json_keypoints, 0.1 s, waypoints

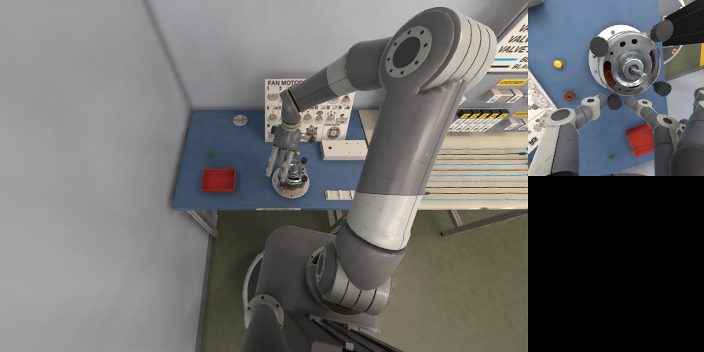R 489 189 138, -13 1 -99, -98 14 13, 29, tips 0 -27 176, 30 125 157, 0 25 178, -30 122 159. Base. Camera 3 170 873, 46 10 -88, 21 -98 0
{"arm": {"points": [504.9, 187.9, 257.1, 513.1, 185.9, 135.0, 465.2, 192.7, 141.4], "thumb": [0.0, -27.1, 176.0], "index": [30.3, 124.5, 156.7], "middle": [0.0, 24.9, 177.8], "ring": [-30.3, 122.3, 159.1]}, "base": [0.0, 0.0, 0.000]}

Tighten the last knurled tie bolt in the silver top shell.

{"arm": {"points": [511.3, 189.9, 256.5, 515.2, 190.2, 134.1, 467.1, 188.6, 142.3], "thumb": [0.0, -27.0, 176.1], "index": [30.3, 124.1, 157.5], "middle": [0.0, 25.0, 177.8], "ring": [-30.3, 124.8, 156.8]}, "base": [-0.1, 0.1, 0.000]}
